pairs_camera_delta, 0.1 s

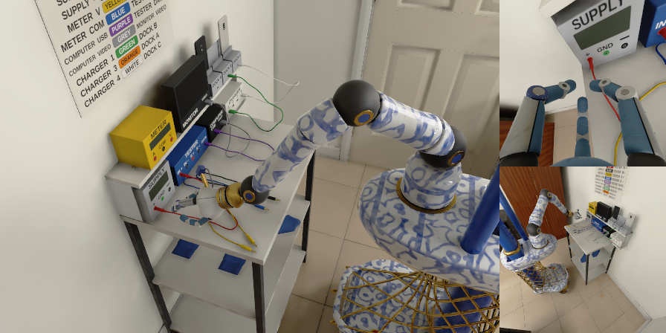R -191 122 1136, -81 26 53, 58 24 78, 25, tips 0 -20 147, 18 10 147, -18 10 146. Base. Camera 1749, -4 -74 -67

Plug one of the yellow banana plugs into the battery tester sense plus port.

position x=+17 y=+1 z=-16 rotation rx=+6.7 ry=-2.9 rz=-17.3 grip=+1 index index_x=+1 index_y=+1 index_z=+0 middle middle_x=+0 middle_y=+0 middle_z=+0 | base forward=+0 left=+0 turn_left=+0.0
